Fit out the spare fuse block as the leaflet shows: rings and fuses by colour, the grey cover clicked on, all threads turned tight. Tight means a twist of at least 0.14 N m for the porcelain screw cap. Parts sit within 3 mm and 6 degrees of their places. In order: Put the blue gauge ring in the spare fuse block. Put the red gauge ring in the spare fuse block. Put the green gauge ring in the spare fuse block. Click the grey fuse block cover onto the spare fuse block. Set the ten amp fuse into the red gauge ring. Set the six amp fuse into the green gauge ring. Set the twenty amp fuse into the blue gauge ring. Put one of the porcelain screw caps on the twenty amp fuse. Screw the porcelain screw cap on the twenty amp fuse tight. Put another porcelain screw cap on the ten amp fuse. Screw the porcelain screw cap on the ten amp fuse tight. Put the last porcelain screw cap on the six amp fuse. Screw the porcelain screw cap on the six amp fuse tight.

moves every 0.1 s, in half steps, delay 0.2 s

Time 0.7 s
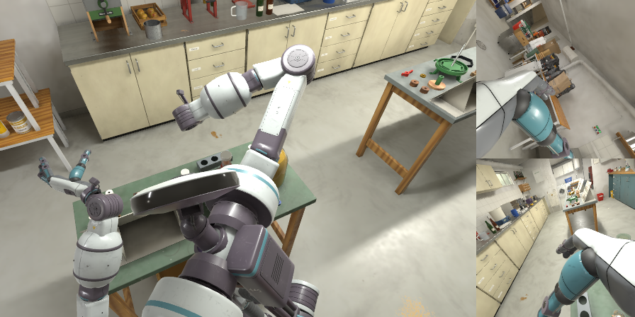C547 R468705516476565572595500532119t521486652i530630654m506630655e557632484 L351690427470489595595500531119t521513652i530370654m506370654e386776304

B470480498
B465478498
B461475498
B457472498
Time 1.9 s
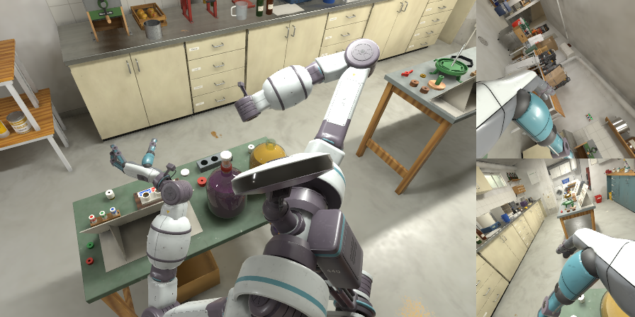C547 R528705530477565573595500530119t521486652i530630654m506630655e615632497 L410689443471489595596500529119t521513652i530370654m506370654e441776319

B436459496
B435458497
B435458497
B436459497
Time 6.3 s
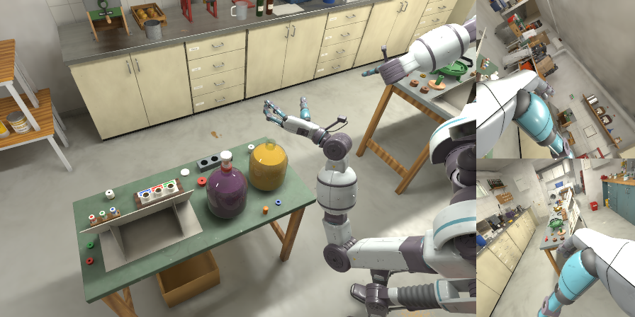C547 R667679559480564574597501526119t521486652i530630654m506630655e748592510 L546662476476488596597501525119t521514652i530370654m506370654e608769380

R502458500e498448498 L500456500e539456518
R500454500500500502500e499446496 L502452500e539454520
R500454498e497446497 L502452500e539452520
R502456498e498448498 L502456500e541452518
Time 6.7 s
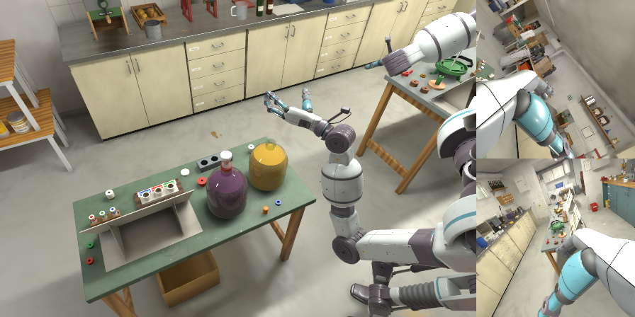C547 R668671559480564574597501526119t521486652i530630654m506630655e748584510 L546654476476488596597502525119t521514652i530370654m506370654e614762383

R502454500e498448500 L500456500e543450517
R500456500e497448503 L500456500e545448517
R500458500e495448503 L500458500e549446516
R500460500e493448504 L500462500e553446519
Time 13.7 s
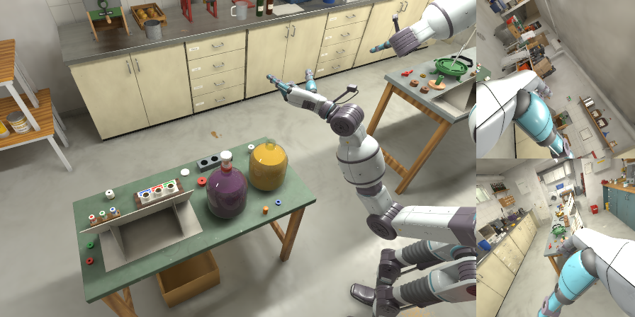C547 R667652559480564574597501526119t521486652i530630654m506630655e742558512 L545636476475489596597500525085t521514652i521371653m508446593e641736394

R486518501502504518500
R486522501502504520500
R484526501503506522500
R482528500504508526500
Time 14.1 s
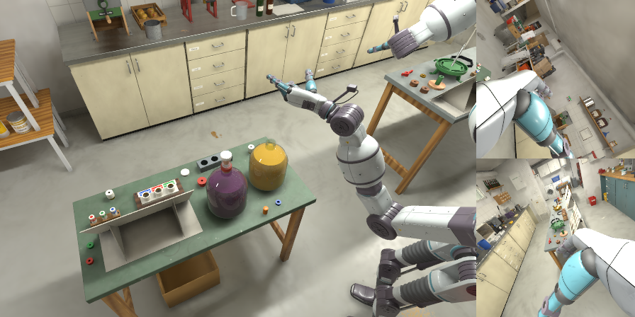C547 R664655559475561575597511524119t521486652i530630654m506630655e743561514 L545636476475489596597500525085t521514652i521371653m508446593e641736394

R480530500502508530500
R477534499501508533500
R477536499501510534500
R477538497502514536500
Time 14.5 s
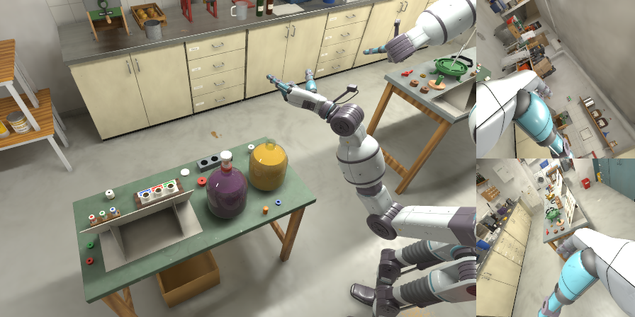C547 R659661559468553578594530518119t521486652i530630654m506630655e743570521 L545636476475489596597500525085t521514652i521371653m508446593e641736394

R477542497500516539500
R476544495499516541500
R478548493497518544500e511562532
R479548490496522546500e511564532
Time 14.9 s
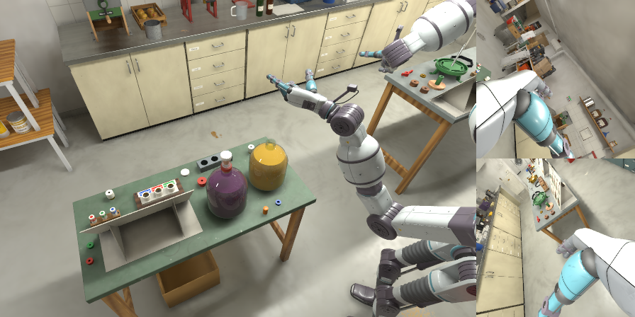C547 R655668559464545582586551510119t521486652i530630654m506630655e743578527 L545636476475489596597500525085t521514652i521371653m508446593e641736394

R479550488494524548500e511568530
R479550488493526551500e517572529
R481558486491528551500e512578528
R480556484489530552500e511580524
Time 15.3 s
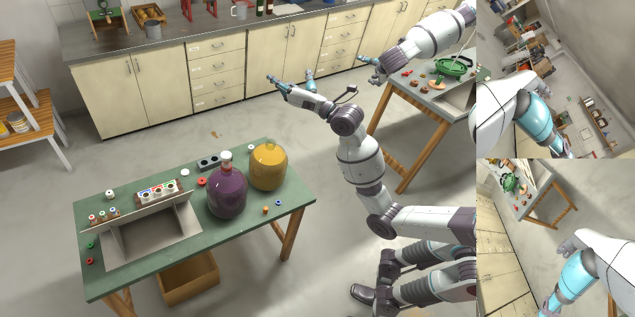C547 R650677557464535587565576497119t521486652i530630654m506630655e745591534 L545635476475489596597500525085t521514652i521371653m508446593e641736394

R481560480487532552500e517584523
R481562478485536552500e517586521
R482560475483538553500e518592517
R482562473481540553500e523592513
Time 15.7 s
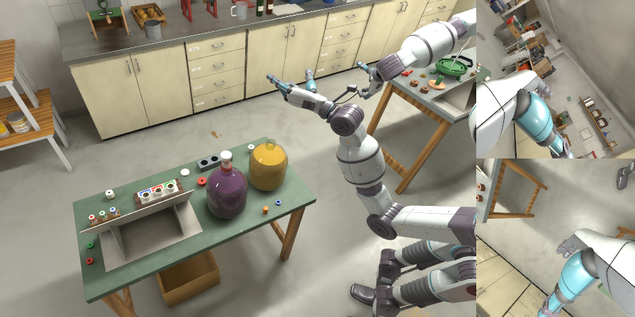C547 R647691553474529592526594477119t521486652i530630654m506630655e747612540 L545636476475489596597500525085t521514652i521371653m508446593e641736394

R483562471479542554500e523594509
R483564469477544552500e523596503
R481560467475544553500e524598499
R480560465472546551500e525598494
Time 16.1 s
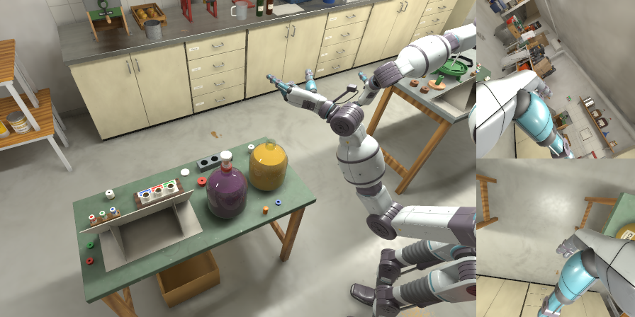C547 R644702549489534593487593464119t521486652i530630654m506630655e750626542 L545636476475489596597500525085t521514652i521371653m508446593e641736394

R480558463470548552500e525600491
R480556463470550550500e526596486
R480554463467550548500e526598480
R478548464467550548500e531600475
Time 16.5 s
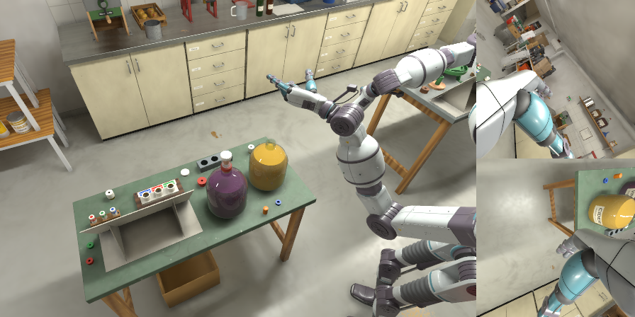C547 R642715541505551586443572461119t521486652i530630654m506630655e755645541 L545636476475489596597500525085t521514652i521371653m508446593e641736394

R482548465465552547500e532592470
R483544467465552545500e530588467
R481538469465550545500e530588461
R481536469466550542500e530586459
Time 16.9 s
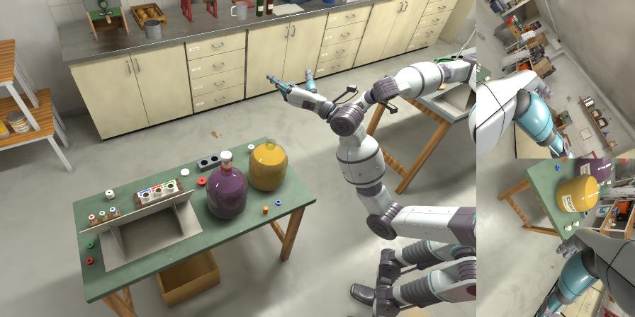C547 R638726533514572567411540476119t521486652i530630654m506630655e760664537 L545636476475489596597500525085t521514652i521371653m508446593e641736394

R484532473466550540500e529582455
R484528475465550538500e529576455
R487526478463548539500e530570450
R488522482465546536500e530566448
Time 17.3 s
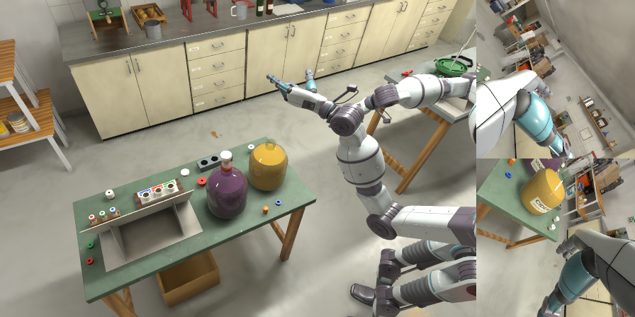C547 R634734526510590542401509505119t521486652i530630654m506630655e765682529 L545635476475489596597500525085t521514652i521371653m508446593e641736394

R489518486467546536500e529564447
R491516488468546534500e527560447
R494516491468544532500e525556447
R495510495470540531500e525552445
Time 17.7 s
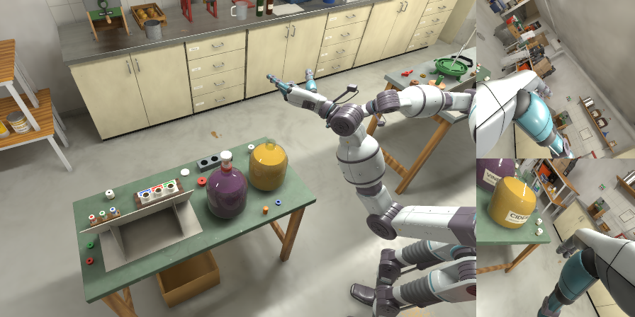C547 R631738521496599516409490539119t521486652i530630654m506630655e771695519 L545635476475489596597500525085t521514652i521371653m508446593e641736394

R499512496471538529500e525548445
R500508500473538528500e521542448
R502506502473536526500e520538451
R502508502475532524500e518536451
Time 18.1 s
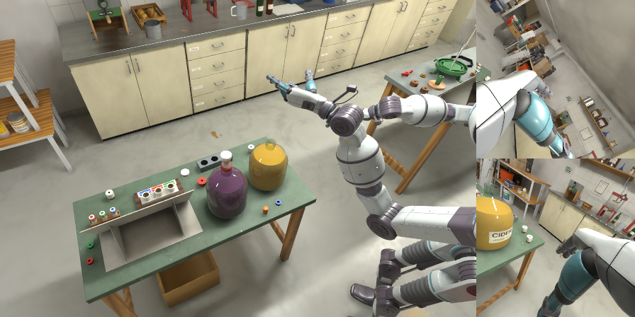C547 R629741518474596496431484570119t521486652i530630654m506630655e777708505 L545636476475489596597500525085t521514652i521371653m508446593e641736394

R505506503478530523500e516530453
R505504505480528521500e515528456
R507506505481526518500e511526459
R505504505483524516500e510524463
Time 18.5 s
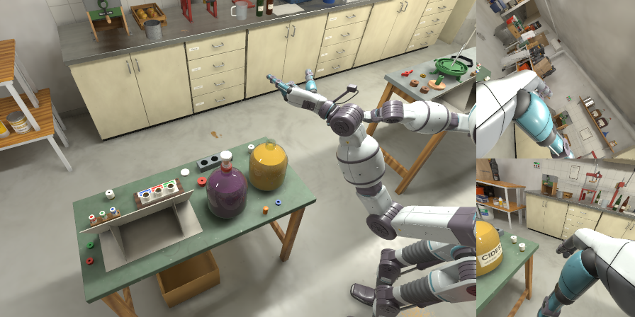C547 R629742519456589488451488587119t521486652i530630654m506630655e781714496 L545635476475489596597500525085t521514652i521371653m508446593e641736394

R507502505485522516500e509520465
R507504505487518513500e510516469
R507506505488516511500e509514474
R505500505492514510500e506512478
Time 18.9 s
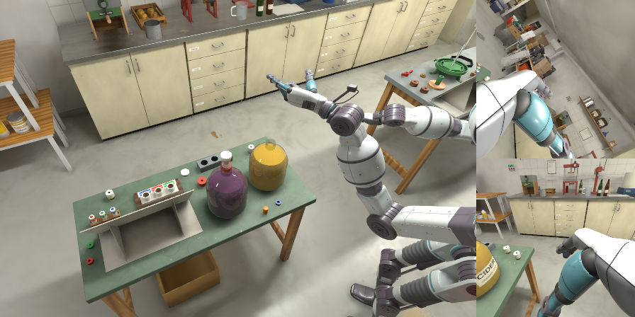C547 R629742519445582485466494594119t521486652i530630654m506630655e782718491 L545636476475489596597500525085t521514652i521371653m508446593e641736394

R505502503493510508500
R502502502495508505500e503508487
R500500502497504505500
R500500500498502502500
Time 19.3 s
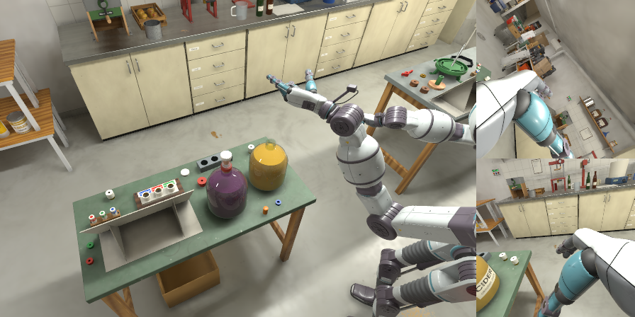C547 R630743520438577485475499597119t521486652i530630654m506630655e784720486 L545636476475489596597500525085t521514652i521371653m508446593e641736394

hold
R500500500
L500500500
hold
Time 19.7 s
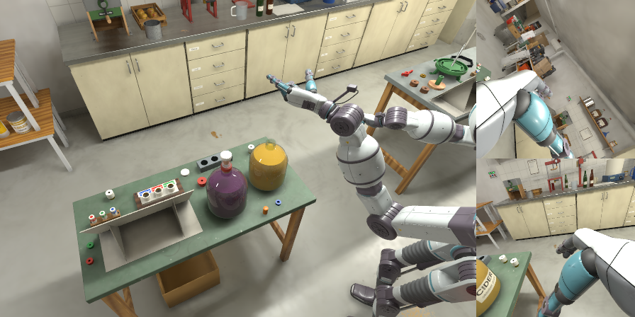C547 R630742520436576486478500597119t521486652i530630654m506630655e784721485 L545636476475489596597500525085t521514652i521371653m508446593e641736394

hold
L505540485492502500500t500498501i500509502e470528439
L507580468483502498500t500495501i500513502e440550374
L505608456480502494500t500492501i500513501e423552337
L507600456480502494500t500490501i500511500e420534331
L509604459478502494500t500489501i500510500e419518327
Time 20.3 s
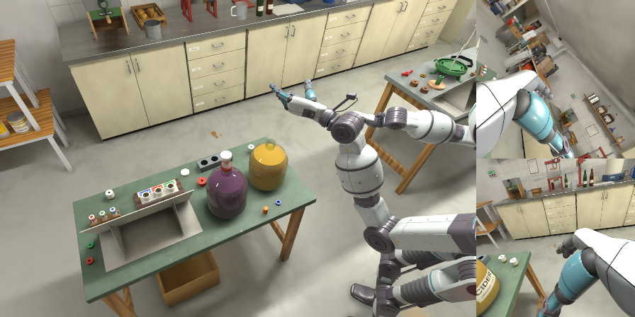C547 R631743521436576485478500597119t521486652i530630654m506630655e784721485 L547647472475496597597501525077t522511652i521382655m508446593e636741382

L510602461479504496500i500510500e419502327
L510604461479504496500i500510500e427490336
L508604459478504494500t500498498i500510500e458492366
L508604459478502494500t500494499i500511500e507506408
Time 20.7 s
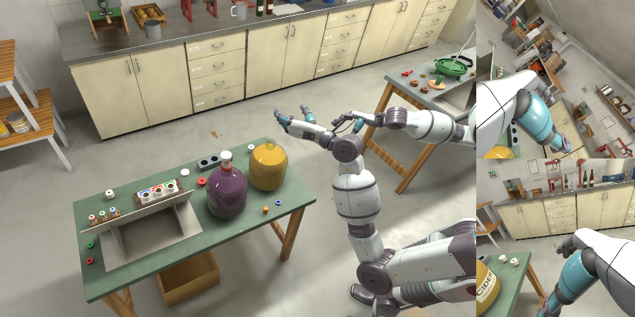C547 R631742521436576485478500597119t521486652i530630654m506630655e784721485 L548668464476510597597501524057t522498654i521395654m508446593e622746349

L510604461476502495500t500491499i501511500e532516430
L510604463476502495500t499490500i500505500e532514432
L508604463478502494500t499490500i500504500e525508429
L508604461480502494500t500489500e523504429
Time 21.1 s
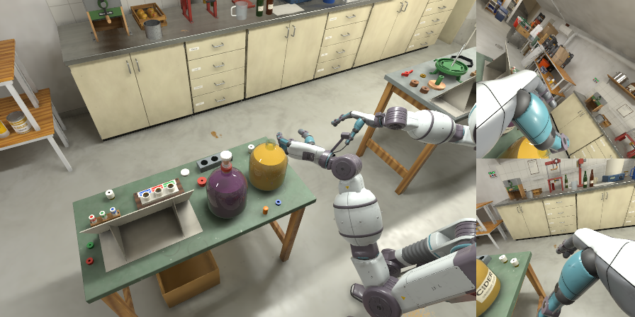C547 R630742520436576486478500597119t521486652i530630654m506630655e784721485 L550690456477525594597501523043t522491653i522409655m508446593e621747327

L508602459478502494500t500489500
L508602461478502494500t500498500i500503500
L508604463478502494500t501490499i502513498m500500497e520498440
L510604463479502496500t500499500i500499500m500499500e518496441
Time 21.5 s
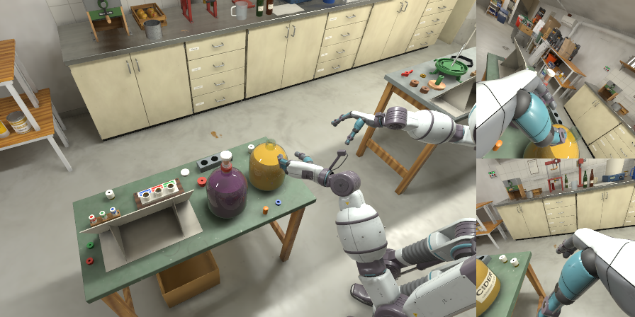C547 R630742520436576485478500597119t521486652i530630654m506630655e784721485 L552715446480541589598501522029t521478653i522411655m508446593e628749311

L508602463479502496500t500497500i499496500e517494445
L508602463480502494500m500500501e518494453
L506600464480502494500e517494457
L508604461478502494500t500499500e516494460
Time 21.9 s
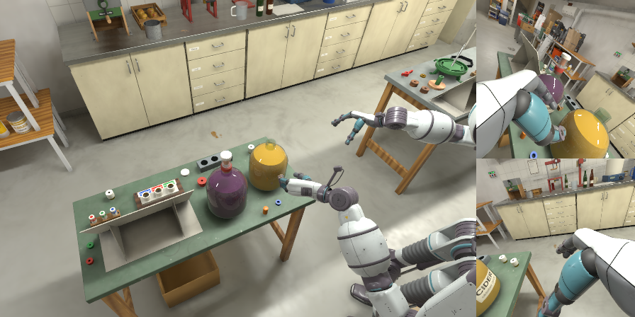C547 R630742520436576486478500597119t521486652i530630654m506630655e784721485 L554736439483554582598501520026t521474653i522412654m509445593e632748299

L508604463478500494500e515494464
L508602463479500496500e514494468
L507598466481502496500e513496475
L505564476487502497500e507498484
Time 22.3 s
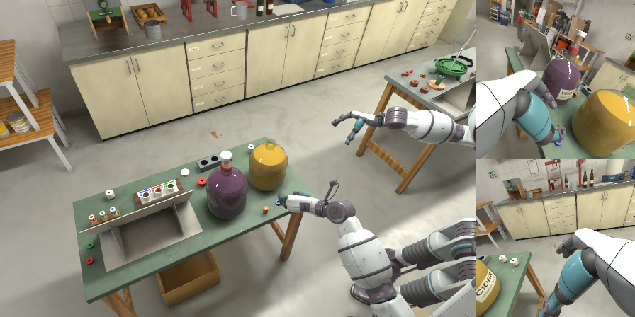C547 R630742521436576486478500597119t521486652i530630654m506630655e784721485 L556756432485565575598500520025t521473653i522411654m509446593e635747293

Le501498494
hold
hold
L504514520500486500500
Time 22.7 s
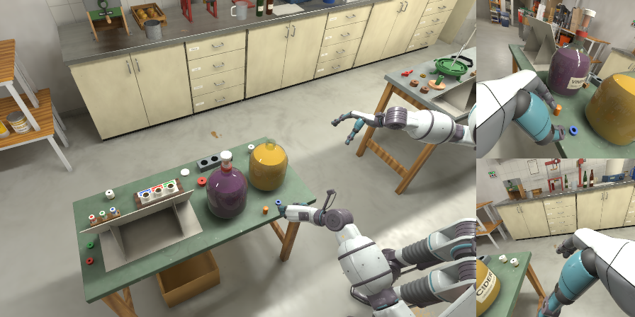C547 R630742520436576486478500597119t521486652i530630654m506630655e784721485 L557766427487570570598500519025t521473653i522411654m509446593e637746290

L506526538500472500500
L511534551498464498500e563550611
L508532556498462500500e561542618
L507542558498462500500e546530617
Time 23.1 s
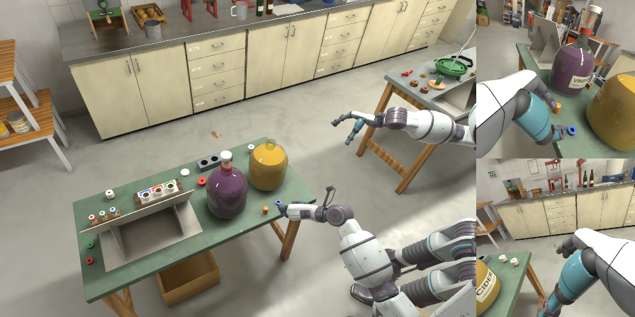C547 R630742520436576486478500597119t521486652i530630654m506630655e784721485 L558771433477571567594500533025t521473653i522411654m509446593e645753303

L504552556500464500500e513516597
L496548546500474502500e475500563
L491544533e460494531
L491526516498496500500e470494513
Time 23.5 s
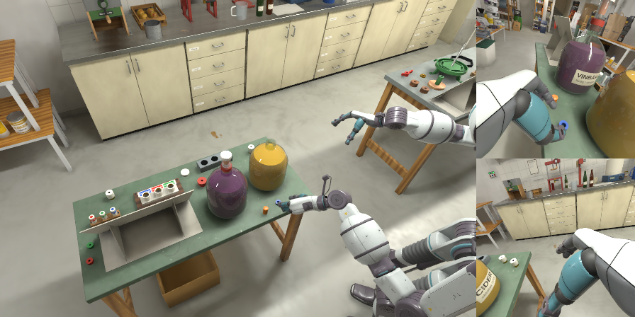C547 R631742521436576486478500597119t521486652i530630654m506630655e784721485 L558780444462570560584500554025t521473653i522411654m509446593e648756322

Le486496503
hold
hold
L492512502
